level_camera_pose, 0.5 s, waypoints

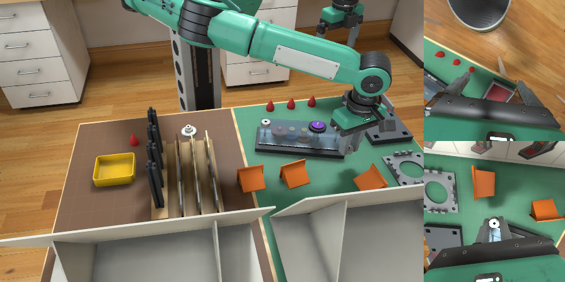R 305 609 612, 0 100 0, -93 0 -38, 21. L 339 520 945, 0 100 0, 90 0 43, 110. Camera 673, -3 68 73, 100 5 0
R576652403500600500407500462021 L585630486500600500590500543110

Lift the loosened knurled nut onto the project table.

R576663403500600500406500465000
